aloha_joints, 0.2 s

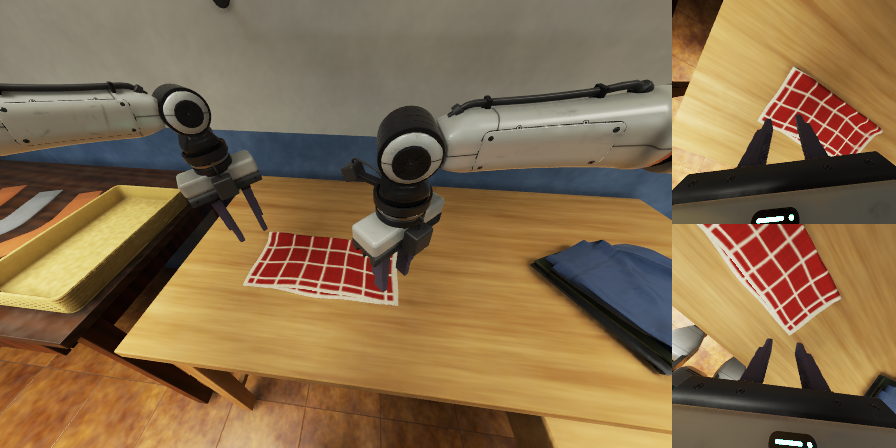R joints 109 28 -100 112 100 -89 48, 400 -105 937, 8 -12 -99, 56 -82 14, 43. L joints 112 40 -111 90 109 -76 -102, 524 192 937, 7 -12 -99, 53 -84 14, 43. Torso joints 312. Base. Head 0 42. Camera 154 0 1288, 74 0 -67, 0 -100 0
[1.950, 0.693, -1.944, 1.569, 1.896, -1.318, -1.781, 0.33, 1.909, 0.481, -1.753, 1.963, 1.742, -1.546, 0.844, 0.33, 0.312, 0.000, 0.000, 0.000, -0.002, 0.734]

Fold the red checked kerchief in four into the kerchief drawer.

[1.950, 0.693, -1.943, 1.571, 1.894, -1.316, -1.781, 0.33, 1.909, 0.482, -1.752, 1.964, 1.741, -1.546, 0.844, 0.33, 0.312, 0.000, 0.000, 0.000, -0.002, 0.734]
